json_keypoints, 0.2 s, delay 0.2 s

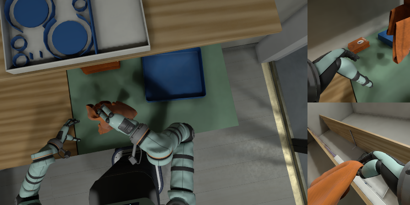R 431 -61 617, 59 55 -59, 43 41 80, 0, tips 15 40 102, 19 51 106, 3 44 103. L 401 158 252, -4 -44 -90, -100 4 2, 76, tips 13 4 105, 18 -84 106, 3 -86 105. Base. Camera 362 -199 1244, 11 -2 -99, -17 -98 0
{"right": {"points": [360.5, -126.5, 688.3, 426.8, -64.9, 608.9, 435.5, -56.7, 624.9], "thumb": [14.6, 39.7, 101.9], "index": [19.1, 51.4, 106.1], "middle": [2.9, 43.6, 103.1]}, "left": {"points": [406.0, 210.7, 359.7, 353.4, 160.4, 252.9, 449.6, 156.1, 251.0], "thumb": [13.1, 4.2, 105.1], "index": [17.7, -83.6, 105.8], "middle": [3.5, -85.8, 105.2]}, "base": [0.0, 0.0, 0.000]}

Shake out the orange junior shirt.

{"right": {"points": [362.2, -127.2, 698.3, 422.8, -61.6, 617.6, 431.0, -52.6, 633.5], "thumb": [17.2, 66.0, 85.0], "index": [16.0, 25.3, 93.1], "middle": [3.9, 36.7, 99.0]}, "left": {"points": [416.1, 243.8, 336.4, 365.2, 170.2, 245.1, 453.1, 163.6, 244.1], "thumb": [13.1, -3.4, 106.4], "index": [17.7, -78.7, 106.2], "middle": [3.5, -81.8, 105.2]}, "base": [0.0, 0.1, 0.000]}
